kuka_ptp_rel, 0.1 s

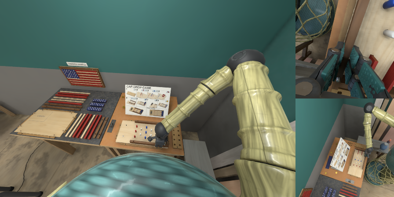R joints 105 13 38 134 -117 -45 32, 410 -25 908, 0 1 -100, 100 5 0, 13. Torso joints 834. Base. Camera 130 13 1683, 69 11 -72, 16 -99 0

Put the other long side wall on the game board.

PTP_REL {A1 -0.11, A2 -0.03, A3 -0.04, A4 -0.09, A5 -0.09, A6 0.00, A7 0.03}
GRIP(0.4)
